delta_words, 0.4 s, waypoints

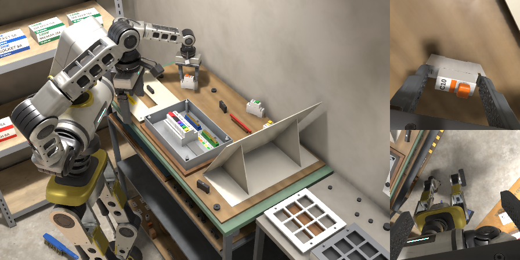R -184 748 970, 0 100 0, -19 0 -98, 110. L -59 1203 1764, 0 100 1, -97 0 25, 64. Base. Camera 1281, -2 66 76, 100 3 0

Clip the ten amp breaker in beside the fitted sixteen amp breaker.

R right 0 L down 8 tipaway 0 B500500500
